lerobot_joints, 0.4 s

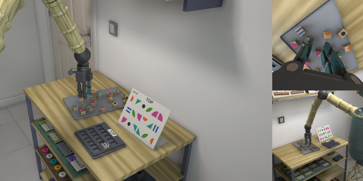R joints 125 -11 -8 104 -147 25 -117, 729 -210 80, 0 0 -100, 100 3 0, 34. Torso joints 702. Base. Camera -412 -933 825, 83 30 -47, 36 -93 4
{"j1.pos": 125.0, "j2.pos": -11.2, "j3.pos": -8.4, "j4.pos": 103.6, "j5.pos": -147.4, "j6.pos": 24.9, "j7.pos": -117.4, "grip.pos": 30, "t1.pos": 701.8, "forward.pos": 0.0, "left.pos": 0.0, "turn_left.pos": 0.0}

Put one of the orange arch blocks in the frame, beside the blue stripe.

{"j1.pos": 123.0, "j2.pos": -12.9, "j3.pos": -7.8, "j4.pos": 99.0, "j5.pos": -148.7, "j6.pos": 27.0, "j7.pos": -134.7, "grip.pos": 30, "t1.pos": 701.5, "forward.pos": 0.0, "left.pos": 0.0, "turn_left.pos": 0.0}
